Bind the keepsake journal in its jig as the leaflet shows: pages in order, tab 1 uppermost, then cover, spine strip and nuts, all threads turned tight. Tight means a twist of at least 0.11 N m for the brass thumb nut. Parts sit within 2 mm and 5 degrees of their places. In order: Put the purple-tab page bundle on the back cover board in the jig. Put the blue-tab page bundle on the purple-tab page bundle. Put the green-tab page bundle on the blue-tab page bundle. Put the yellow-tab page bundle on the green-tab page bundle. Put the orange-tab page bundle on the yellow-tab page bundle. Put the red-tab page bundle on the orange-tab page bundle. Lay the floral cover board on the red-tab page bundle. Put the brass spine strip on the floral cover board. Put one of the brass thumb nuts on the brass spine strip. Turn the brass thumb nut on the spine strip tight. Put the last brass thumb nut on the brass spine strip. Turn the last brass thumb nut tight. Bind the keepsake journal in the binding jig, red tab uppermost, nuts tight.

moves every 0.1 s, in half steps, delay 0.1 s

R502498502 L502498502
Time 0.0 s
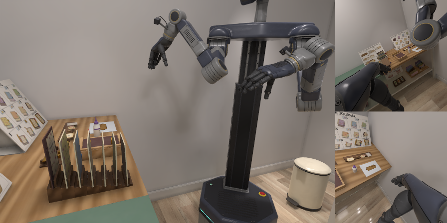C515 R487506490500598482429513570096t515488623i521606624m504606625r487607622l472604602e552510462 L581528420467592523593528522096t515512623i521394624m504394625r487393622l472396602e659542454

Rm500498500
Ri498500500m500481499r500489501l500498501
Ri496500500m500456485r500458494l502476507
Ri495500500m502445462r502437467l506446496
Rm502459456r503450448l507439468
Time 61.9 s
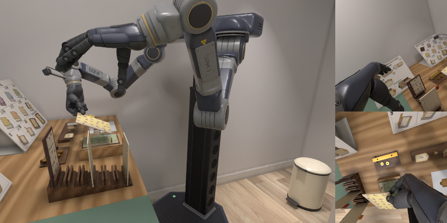C515 R414556431572542445458590513000t516542624i517554625m506545563r490543556l478541551e427540518 L461510347454587517588544516096t515512623i521394624m504394625r487393622l472396602e533537380

R504542514516504470500e494496490
R506542514516504470500e488488494
R504538514514502472500e488486494
R502530512510502478500
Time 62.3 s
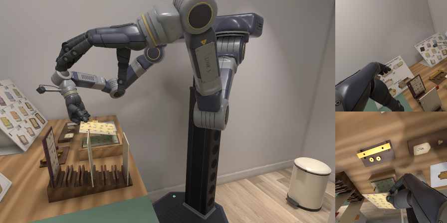C515 R415565434580530447481595525000t516542624i517553625m506545563r490543556l478541551e426539516 L461510347454587517588544516096t515512623i521394624m504394625r487393622l472396602e533537380

R502518510508502486500
R504508504504500494500
R504502502
R502500502500500500500
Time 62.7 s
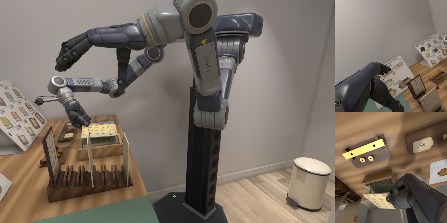C515 R415569436582523448493595531000t516542624i517553625m506545563r490543556l478541551e425538515 L461510347454587517588544516096t515512623i521394624m504394625r487393622l472396602e533537380

hold
hold
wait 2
R504498500
hold
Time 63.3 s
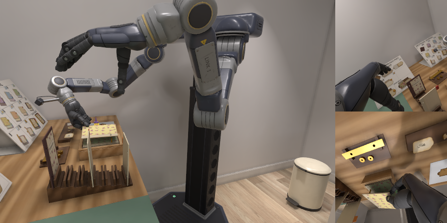C515 R415569436582523448493595531000t516542624i517553625m506545563r490543556l478541551e425538515 L461510347454587517588544516096t515512623i521394624m504394625r487393622l472396602e533537380

hold
hold
R504502500500500496500
R504506498502500494500
R504508500
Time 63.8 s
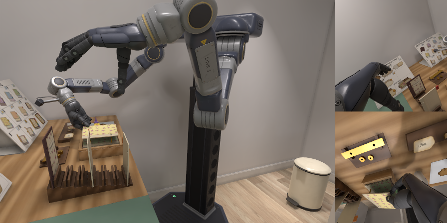C515 R416570436583522448495595531000t516542624i517553625m506545563r490543556l478541551e425539514 L461510347454587517588544516096t515512623i521394624m504394625r487393622l472396602e533537380

R502508500500500498500
R502508500500500498500
R502506500
R504506502
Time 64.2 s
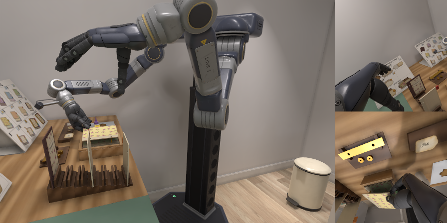C515 R416572435583521448496595532000t516542624i517553625m506545563r490543556l478541551e425539513 L461510347454587517588544516096t515512623i521394624m504394625r487393622l472396602e533537380

R504508502
R502508500502500500500
R502506500506500502500
R502504498508500504500
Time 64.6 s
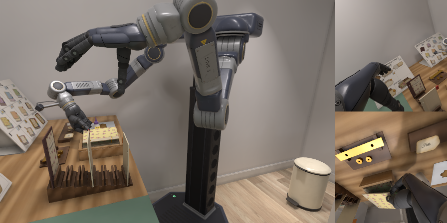C515 R416573435583521449496594533000t516542624i517553625m506545563r490543556l478541551e426539513 L461510347454587517588544516096t515512623i521394624m504394625r487393622l472396602e533537380

R502502498510500504500
R502502498510500504500
R504502498508500502500
hold
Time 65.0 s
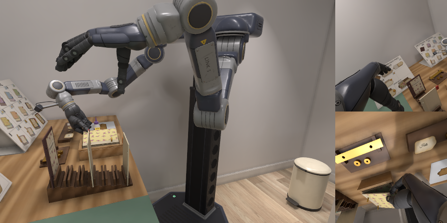C515 R416575435582527451493592540000t515542624i517553625m506545563r490543556l478541551e425538511 L461510347454587517588544516096t515512623i521394624m504394625r487393622l472396602e533537380

R502498500502500502500
hold
hold
hold
